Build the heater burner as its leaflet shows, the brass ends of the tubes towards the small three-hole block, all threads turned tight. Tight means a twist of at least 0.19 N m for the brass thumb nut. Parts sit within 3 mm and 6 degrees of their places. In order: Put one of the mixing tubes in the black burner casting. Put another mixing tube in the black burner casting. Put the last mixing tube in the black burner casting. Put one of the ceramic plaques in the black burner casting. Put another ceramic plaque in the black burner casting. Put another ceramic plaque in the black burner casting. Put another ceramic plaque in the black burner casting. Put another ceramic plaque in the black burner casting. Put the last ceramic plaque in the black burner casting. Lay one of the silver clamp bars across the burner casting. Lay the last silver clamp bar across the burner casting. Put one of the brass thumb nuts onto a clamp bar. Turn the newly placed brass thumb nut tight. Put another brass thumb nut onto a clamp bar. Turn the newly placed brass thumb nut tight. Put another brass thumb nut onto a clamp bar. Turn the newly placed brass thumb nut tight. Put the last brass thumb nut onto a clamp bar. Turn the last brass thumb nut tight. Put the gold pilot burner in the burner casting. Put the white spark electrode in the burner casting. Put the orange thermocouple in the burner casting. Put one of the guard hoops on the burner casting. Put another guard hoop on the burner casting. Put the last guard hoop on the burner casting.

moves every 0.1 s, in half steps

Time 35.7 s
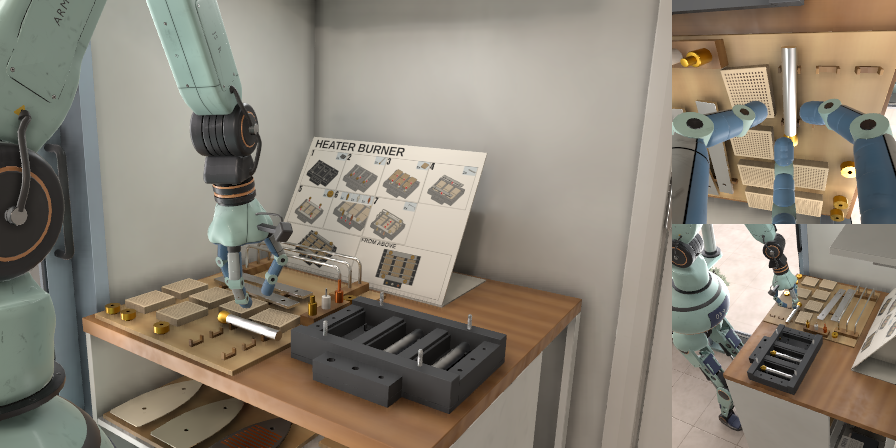C514 R470579475512598515410517460032t500475647i521512647m479512647e443444423

R490504490509438476500
R491504493505452481500
R492504497503470487500
R495504496500476490500
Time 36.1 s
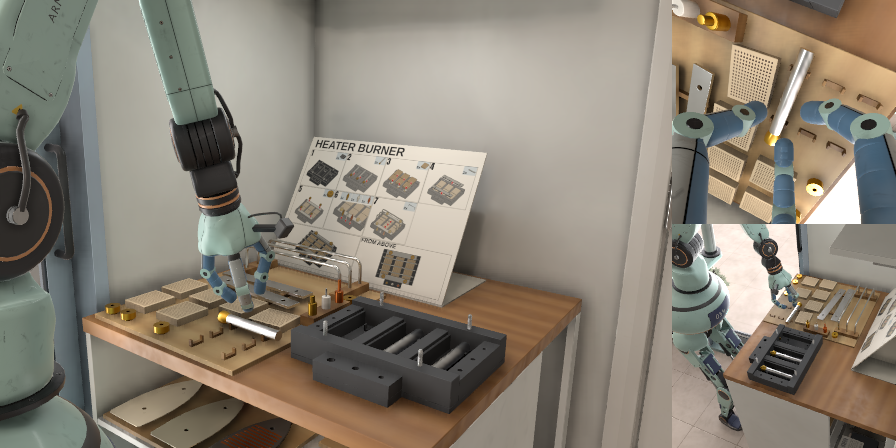C514 R468580474518595524430529435033t500475647i521512647m479512646e441443421

R495504496500478490500
R497508495502480491500
R497516498502486494500
R500524497501492496500
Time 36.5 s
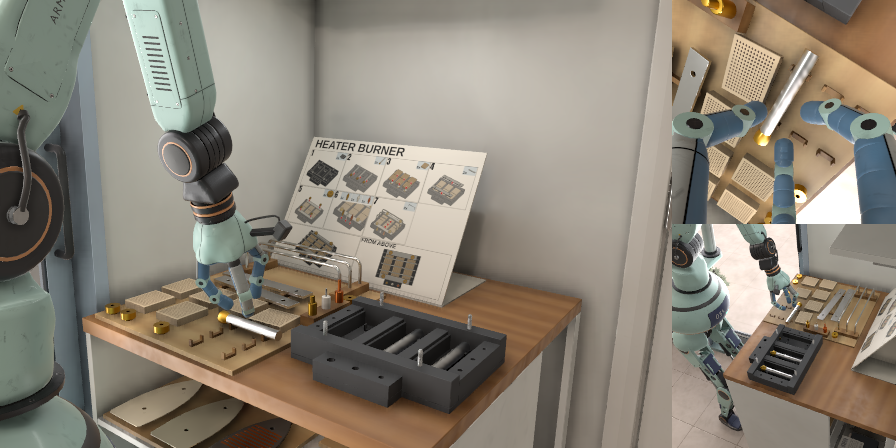C514 R468582473520595526441533426033t500475647i521512647m479512646e441444422

R498524499501494496500
hold
hold
hold
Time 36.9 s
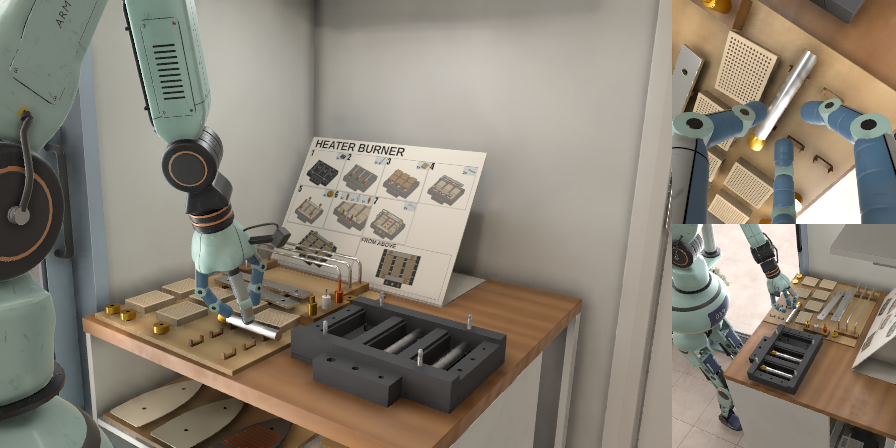C514 R467585473521594527443534425033t500475647i521512647m479512646e442445425

hold
R505512504
R505522507499500502500
R507524508
